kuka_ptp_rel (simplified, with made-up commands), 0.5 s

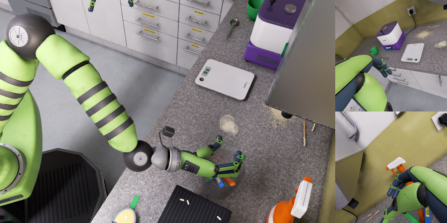R joints -42 56 -85 117 156 47 -48, 744 -410 205, 88 36 -32, 37 -93 -1, 53, tips 15 7 146, 23 75 143, 6 76 144. L joints -29 3 -3 104 -40 51 39, 551 158 335, 0 0 -100, -100 0 0, 118, tips 15 27 141, 23 -110 144, 6 -110 144. Torso joints 471. Camera 468 -714 870, 19 57 -80, 95 -31 1

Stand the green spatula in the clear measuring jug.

R: PTP_REL {A1 -7.58, A2 -8.75, A3 -9.38, A4 4.36, A5 -10.12, A6 -1.38, A7 0.33}
R: GRIP(53.9)
L: PTP_REL {A1 0.03, A2 0.09, A3 -0.02, A4 -0.09, A5 0.04, A6 -0.01, A7 -0.06}
